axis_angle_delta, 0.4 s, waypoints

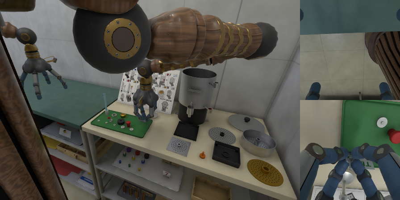R 488 -118 75, 6 2 -100, 59 80 6, 14, tips 0 -17 178, 17 0 178, -1 16 178, -17 -1 178. L 355 476 188, 1 0 -100, 68 -74 0, 195, tips 0 110 179, 110 0 179, 0 -110 179, -110 0 179. Base. Camera -147 -403 548, 82 34 -46, 39 -92 2

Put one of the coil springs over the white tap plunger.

right position: 3.8 -12.8 9.4; rotation: -0.23 -0.56 -0.79 8.1; gripper: 0.0; thumb: 0.0 0.5 -0.3; index: -0.9 0.0 -0.5; middle: 0.0 -0.9 -0.5; ring: 0.9 0.1 -0.5
left position: 0.0 -0.1 0.1; rotation: 0.98 -0.18 -0.10 0.1
base: 0.0 0.0 0.0
